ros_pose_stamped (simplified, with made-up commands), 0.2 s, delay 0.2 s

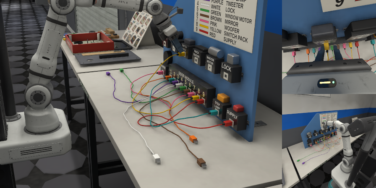R 676 -74 245, 53 -4 -85, -7 -100 0, 30. Base. Camera 36 -1516 604, 29 90 -34, 95 -31 -1
pose: {position: {x: 0.6761, y: -0.0744, z: 0.2445}, orientation: {x: 0.961, y: -0.031, z: 0.273, w: 0.011}}
gripper: {position: 0.0299}
base: {forward: 0.0000, left: 0.0000, turn_left: 0.000}

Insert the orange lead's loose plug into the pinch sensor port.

pose: {position: {x: 0.6481, y: -0.1589, z: 0.2435}, orientation: {x: 0.948, y: -0.163, z: 0.270, w: 0.048}}
